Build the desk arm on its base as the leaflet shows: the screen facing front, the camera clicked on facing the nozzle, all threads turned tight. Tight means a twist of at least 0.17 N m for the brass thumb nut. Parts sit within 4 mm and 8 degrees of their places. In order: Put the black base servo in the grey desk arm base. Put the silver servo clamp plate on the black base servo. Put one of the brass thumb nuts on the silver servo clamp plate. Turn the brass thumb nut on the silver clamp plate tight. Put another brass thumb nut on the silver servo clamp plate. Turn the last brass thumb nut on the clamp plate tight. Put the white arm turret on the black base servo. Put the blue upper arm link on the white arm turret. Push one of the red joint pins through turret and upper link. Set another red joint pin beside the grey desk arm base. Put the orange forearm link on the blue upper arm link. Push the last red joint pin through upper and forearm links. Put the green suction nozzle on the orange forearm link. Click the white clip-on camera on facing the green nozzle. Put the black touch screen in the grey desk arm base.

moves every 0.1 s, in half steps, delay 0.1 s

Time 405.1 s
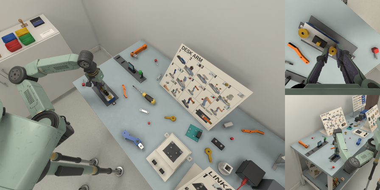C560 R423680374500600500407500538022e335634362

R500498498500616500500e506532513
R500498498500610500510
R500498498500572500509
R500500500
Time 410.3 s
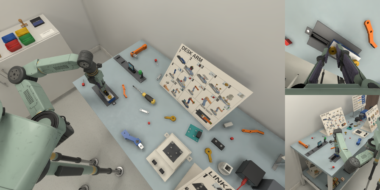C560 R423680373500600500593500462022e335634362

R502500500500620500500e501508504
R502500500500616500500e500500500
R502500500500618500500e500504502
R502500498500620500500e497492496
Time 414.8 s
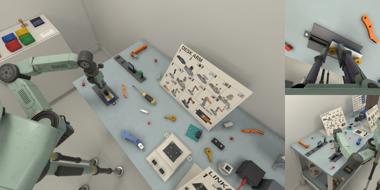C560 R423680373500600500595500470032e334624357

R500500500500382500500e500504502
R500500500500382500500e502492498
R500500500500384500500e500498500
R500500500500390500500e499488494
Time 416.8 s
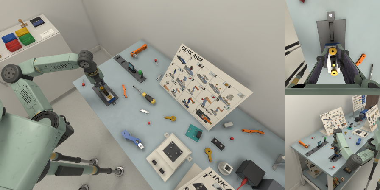C560 R423680373500600500585500553022e334629360

R502500500500612498500e501520508
R502500500500612498500e498510502
R502500500500614498500e498500498
R500500500500614500500e498504500
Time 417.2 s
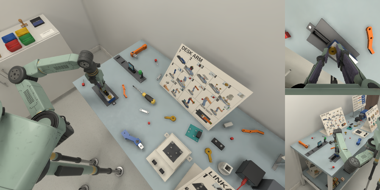C560 R423680373500600500597500477022e335634362

R500500498500612500500e498498498
R500500498500614500500e498504500
R502500498500614500500e498496498
R500500498500612500500e500502500
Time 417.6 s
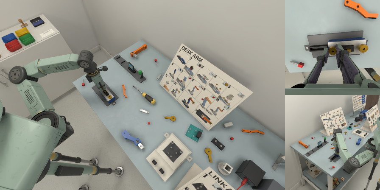C560 R423680374500600500551500414022e335635362

R500500498500612500500e500496498
R500500498500614500500e500506502
R500500498500614500500e500496498
R500500498500614500500e500500500
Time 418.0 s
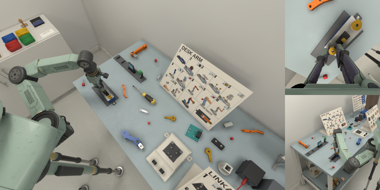C560 R423680373501600500475500403022e335635362

R500500498500614500500e500496498
R500500498500614500500e500504502
R500500498500606500500e500494498
R500500500500584500500
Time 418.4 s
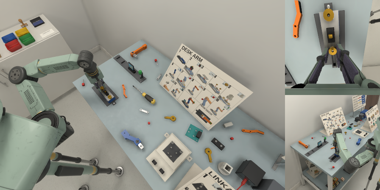C560 R423680373501600500413501450022e335635362

R500500500500554500500
R500500500500538500500e503508504
R500500500502534500500e499490496
R500500500502534500500e497478490
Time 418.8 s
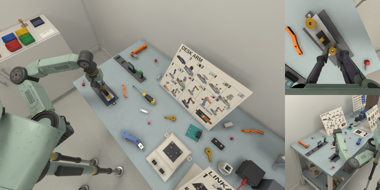C560 R423680373501600500400501494022e335636363

R500500500500534500500
R500500500500534500500
R500500500500532500500
R500500500500524500500
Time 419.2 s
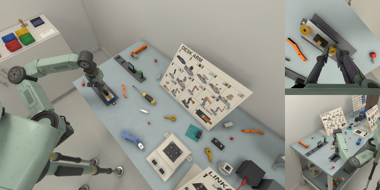C560 R423680373501600500402501518022e335634362

R500500500500518500500
R500500502500512500500
R500500502500512500500
R500500502500512500500
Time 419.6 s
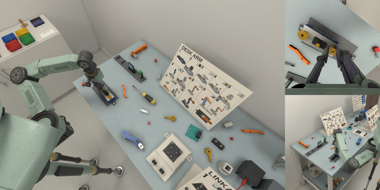C560 R423680373501600500405501531022e335636363

R500500502502512500500
R500500502502512500500e502494498
R500500502500512500500e499490496
R500500502500512500500e499486494
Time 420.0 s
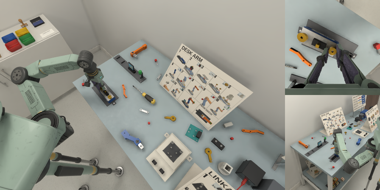C560 R423680373500600500408500539022e335637363

R500500502500512500500
R500500500500496500500e500504502
hold
hold
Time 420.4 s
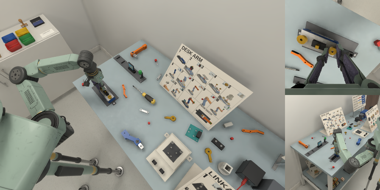C560 R423680373500600500410500543022e335636362

hold
hold
R500500500500508500500
R500500500500518500500e499490496
R500500500500516500500
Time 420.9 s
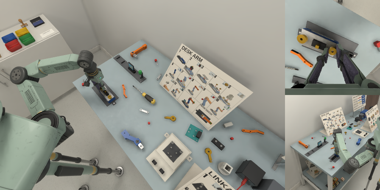C560 R423680373500600500410500544022e335636363

hold
hold
R500500500500502500515
hold
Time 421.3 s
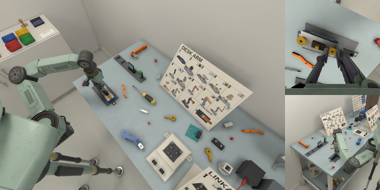C560 R423680373500600500412500548022e335635362

hold
hold
hold
hold
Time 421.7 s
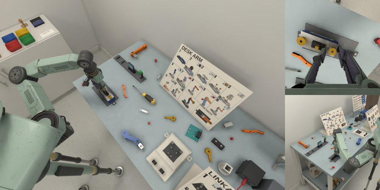C560 R423680373500600499413500549038e335635362

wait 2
R500488500
R500472500
R500458500
R500452500
R500458502
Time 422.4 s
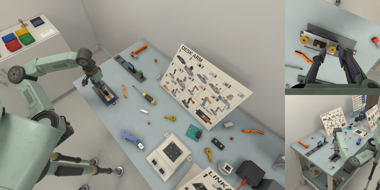C560 R423675373500600500413500549038e335633362

R500468500
R500484500
hold
hold
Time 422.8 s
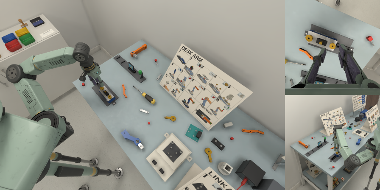C560 R423668373500600500413500549038e336630361

hold
B497499500
B488494500
B474487500
B460481500
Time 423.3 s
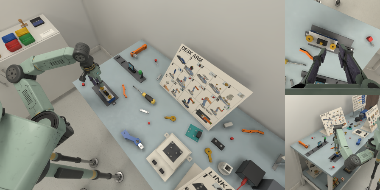C560 R423669372500600499413501549038e337630360

B450476499
B444474499
B443473499
B447475500
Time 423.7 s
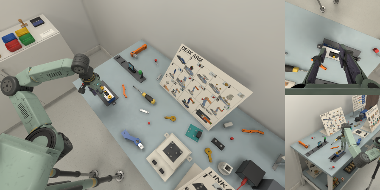C560 R427668351500600499413501549038e340630339

B453478500
B462482500
B475488499
B490495499
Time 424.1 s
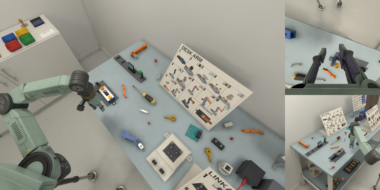C560 R431668329500600500413500549038e344629318

hold
hold
hold
hold
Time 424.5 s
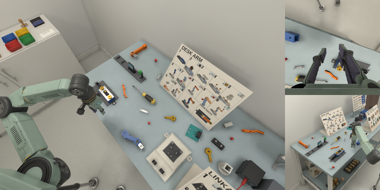C560 R432669327500600499413500549038e345629315

hold
hold
R521500489496496499517
R546500480492490499500
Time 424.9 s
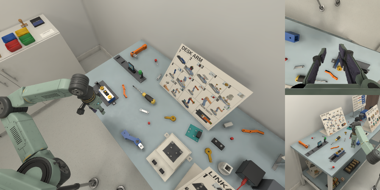C560 R432668326500600499413501549038e345630315

R576500467486484498500
R593498459484478498500
R606500451481476497500
R612498448479474497500e591476532
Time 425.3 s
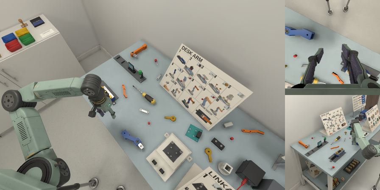C560 R448668319502599490407506537055e356626321

R614500448477474495500
R614498448479474495500e593508533
R614498448479474495500e596528535
R616500448479474495500e597526527
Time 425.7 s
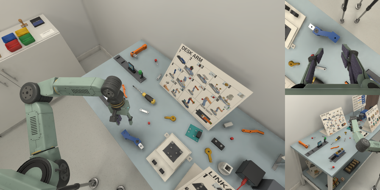C560 R471668309507597476402512518055e375624328

R614500448479474495500e591514516
R616498448479474495500e590510510
R616498448479472495500e585508504
R614500450479474495500e583508499
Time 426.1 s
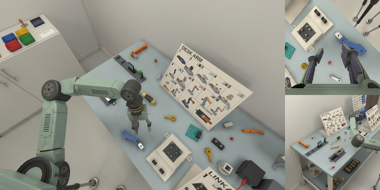C560 R495668298515592464401515498055e395627332

R614500450479474495500
R616498448477474493500
R614498450479472493500
R616498450479472495500
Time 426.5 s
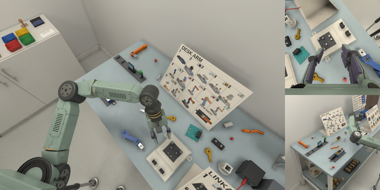C560 R519667288525585453404516478055e413629332

R614498450479474495500
R616500450479474495500
R614500452479472495500e575510471
R618498449479472495500
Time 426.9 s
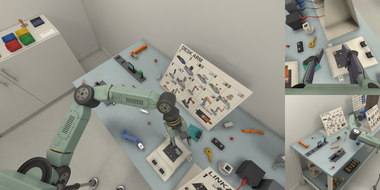C560 R542667278535577447410513459055e430633328

R618498449479472493500
R616498452479472493500
R616498452479472495500
R614498452479472495500
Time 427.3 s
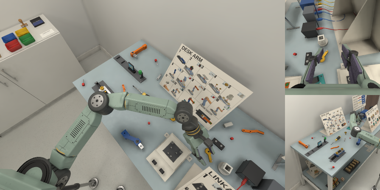C560 R566667267548568444420508441055e447636320

R610504452479474495500
R599510460483476494500
R573522472487482496500
R540530484494488497500
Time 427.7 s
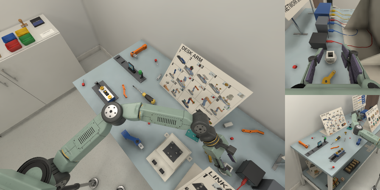C560 R588668258558559444431501428055e462640309

R516524498
hold
hold
hold
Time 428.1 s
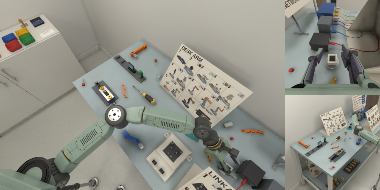C560 R591672257561558445433500426055e465643306

hold
hold
hold
R500500502
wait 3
R496518503
R493538505
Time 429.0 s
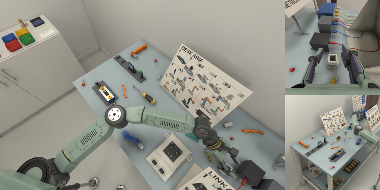C560 R591672257561557445433500426055e465643306

R496550503
R503546495
R509542491
R511536490
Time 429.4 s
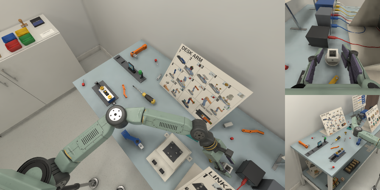C560 R591681257561558445433500426055e464648308

R507522493
hold
hold
hold
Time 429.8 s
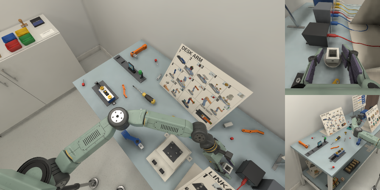C560 R592685256561557445433500426055e466651306

hold
R500500500500502500460
R500500500500502500460
R500502500500500500460
R500500500500500500460
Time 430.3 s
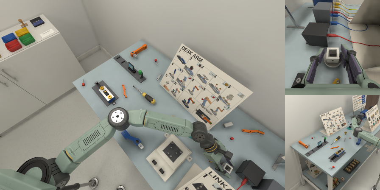C560 R592685256560558445433500426044e466651306

R500500500500500500460
hold
R500500500
hold
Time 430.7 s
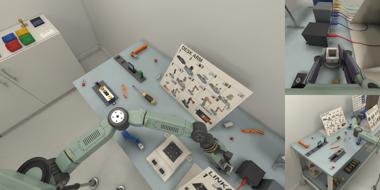C560 R592685256561558445433500426033e466651306

R500486500
R500466500
R496436503500498500500
R489414508500496500500
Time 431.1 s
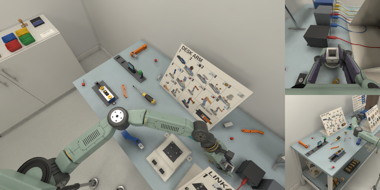C560 R592681256561558445433500426033e466649306

R467418525500490500500e460438530
R434448548500482500500e420434562
R408478567500476500500e389430576
R397492573498476500500e380430567
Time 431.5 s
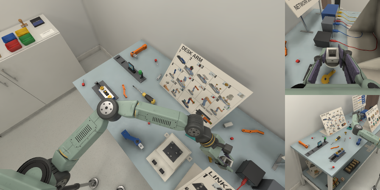C560 R582667263566557452441501420033e457637312

R395496573498474500500e378432553
R395498571498474502500e379456547
R395498571500474502500e381480545
R395498573500474502500e383504543
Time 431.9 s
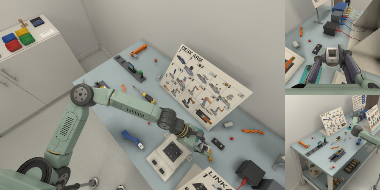C560 R561666277574557464457500410033e432624324

R397496573500474500500e382524541
R397494575500472500500e380532535
R399494573500472500500e382522520
R395494575500472500500e379524513
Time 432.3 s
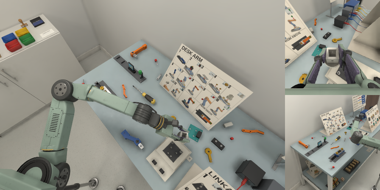C560 R539665292580557480475500403033e408626331

R397494573500474500500e381514500
R398494577500472500500
R399494573500474502500
R395494575500472502500
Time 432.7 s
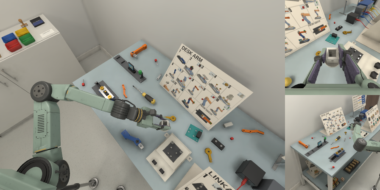C560 R518664307582557496494500400033e383628331

R397494575498472500500
R394496577500472500500
R394494577500472500500
R397494573500474500500
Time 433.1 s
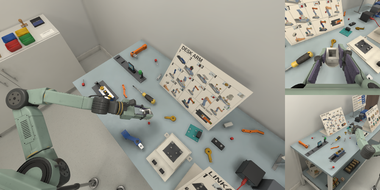C560 R496664321581557511513500401033e358628323

R395494575500472500500
R396494577500472500500e410508432
R397494575500472500500e424508432
R395494575500472502500
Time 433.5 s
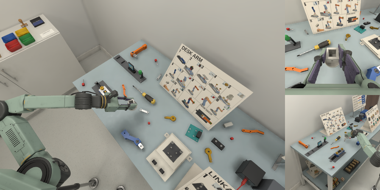C560 R474663336578557526532500405033e339631310

R393494575500472502500
R393494575500472500500
R397496575500472500500
R395496575500472500500
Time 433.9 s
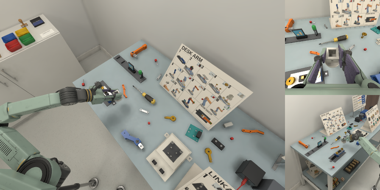C560 R452662351571557541550500414033e326634296

R404502568500474500500
R417512558500478500500
R443524540500484502500
R469536523
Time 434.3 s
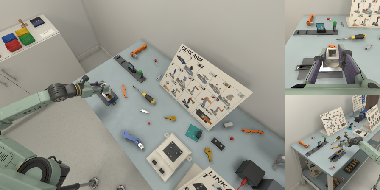C560 R433663364563557552564499423033e318638286

R489534508500496500500
hold
hold
hold
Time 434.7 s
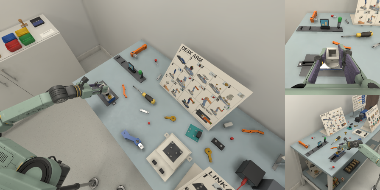C560 R431668365562557554566500425033e317640284

hold
R500500500
R500504498
R497508496502500502500
R498510498
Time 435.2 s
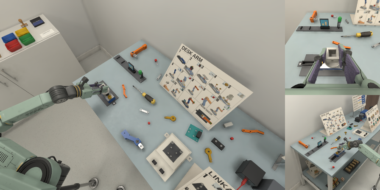C560 R431669365562557554566500425033e317640284

R498510500
R500510500
R500512498
R500512500
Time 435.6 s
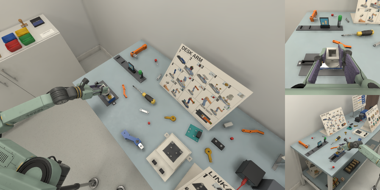C560 R431670365561557554566501425033e317641284

R500512500
R500510500
R500510500
R500512500e500500500
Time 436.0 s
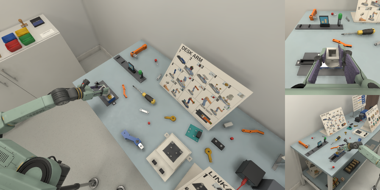C560 R431673365561557554566501425033e316642284

R500510500e500500500
Re500500500
R500500500
hold
